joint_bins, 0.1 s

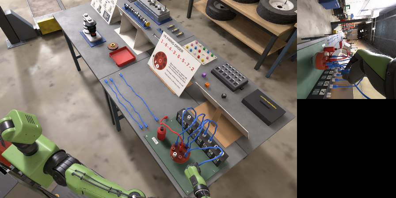R joints -18 98 35 88 32, 427 -654 1066, 80 -3 -60, 21 95 23, 2, tips 15 36 123, 16 61 125, 7 45 63, -10 43 56. Torso joints 599. Base. Camera 10 -635 2113, 49 31 -81, 54 -84 0

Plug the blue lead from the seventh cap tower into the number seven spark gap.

127 128 129 126 128 0 128 128 128 128 128 128 128 128 128 128 128 128 128 131 128 128
